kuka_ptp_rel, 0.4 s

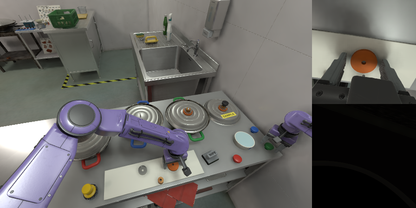R joints 80 76 77 63 -59 -81 61, 466 -622 28, 0 0 -100, -77 -63 0, 57. L joints 100 -8 56 88 -58 -66 115, 392 -96 24, 0 0 -100, 16 -99 0, 73. Torso joints 763. Base. Camera 133 -4 683, 72 -3 -70, -4 -100 0

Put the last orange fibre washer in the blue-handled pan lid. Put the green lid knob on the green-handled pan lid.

R: PTP_REL {A1 0.10, A2 -0.25, A3 -0.15, A4 -0.29, A5 0.22, A6 -0.14, A7 -0.01}
R: GRIP(16.9)
L: PTP_REL {A1 -0.15, A2 -0.26, A3 -0.03, A4 -0.50, A5 0.35, A6 -0.17, A7 -0.28}
L: GRIP(44.8)
